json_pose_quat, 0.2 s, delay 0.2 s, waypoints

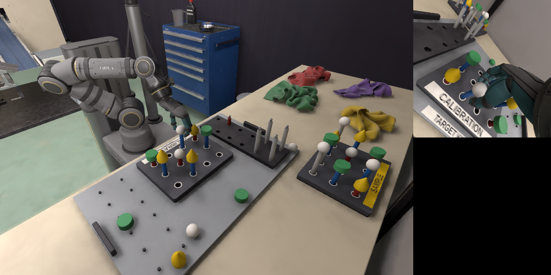R 329 40 104, 0 0 -100, 100 9 0, 40, tips 13 13 105, 20 65 105, 6 66 106. Base. Camera 799 -297 514, -57 55 -61, 70 71 -1
{"arm": {"position": [0.329, 0.040, 0.104], "rotation": [0.000, -0.674, -0.738, 0.001], "gripper": 0.040, "thumb": [0.013, 0.013, 0.105], "index": [0.020, 0.065, 0.105], "middle": [0.006, 0.066, 0.106]}, "base": [0.000, 0.000, 0.000]}

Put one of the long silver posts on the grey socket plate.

{"arm": {"position": [0.336, 0.047, 0.144], "gripper": 0.029, "thumb": [0.013, 0.019, 0.105], "index": [0.020, 0.060, 0.105], "middle": [0.006, 0.060, 0.106]}}
